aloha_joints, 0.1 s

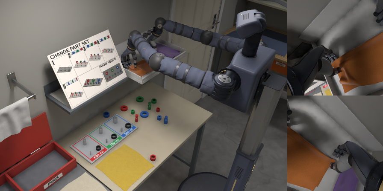R joints 81 10 -60 48 55 -90 34, 690 -98 405, -35 1 -94, 94 -3 -35, 27, tips 15 26 124, 21 68 126, 4 68 125, -13 68 121, -27 70 109. L joints 97 14 -101 48 93 -73 30, 694 114 405, -34 2 -94, -94 8 34, 27, tips 15 -26 124, 21 -68 126, 4 -67 125, -13 -68 122, -27 -70 109. Torso joints 899. Base. Camera -308 1377 1431, 46 -64 -62, -79 -61 4
[1.686, 0.246, -1.755, 0.836, 1.624, -1.267, 0.523, 0.28, 0.015, -0.026, 0.124, 0.021, -0.068, 0.126, 0.004, -0.067, 0.125, -0.013, -0.068, 0.122, -0.027, -0.070, 0.109, 1.413, 0.169, -1.056, 0.846, 0.956, -1.573, 0.590, 0.28, 0.015, 0.026, 0.124, 0.021, 0.068, 0.126, 0.004, 0.068, 0.125, -0.013, 0.068, 0.121, -0.027, 0.070, 0.109, 0.899, 0.000, 0.000, 0.000]

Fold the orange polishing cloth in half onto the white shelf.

[1.686, 0.241, -1.753, 0.823, 1.625, -1.269, 0.515, 0.28, 0.015, -0.025, 0.124, 0.021, -0.068, 0.126, 0.004, -0.068, 0.126, -0.013, -0.069, 0.122, -0.027, -0.070, 0.109, 1.412, 0.170, -1.056, 0.848, 0.956, -1.573, 0.591, 0.29, 0.015, 0.026, 0.125, 0.021, 0.068, 0.125, 0.004, 0.069, 0.125, -0.013, 0.068, 0.121, -0.027, 0.070, 0.109, 0.899, 0.000, 0.000, 0.000]
